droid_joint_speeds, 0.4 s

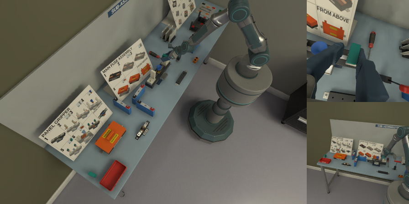R joints -42 37 117 61 -18 141, 536 365 173, 60 17 -78, 28 -96 0, 36. Torso joints 306. Base. Camera -131 1174 1334, 32 -35 -88, -66 -75 6

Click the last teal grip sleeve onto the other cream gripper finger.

[0.02, -0.01, 0.01, -0.02, 0.01, 0.01, 0.60, 0.000, 0.000, 0.000, 0.000]
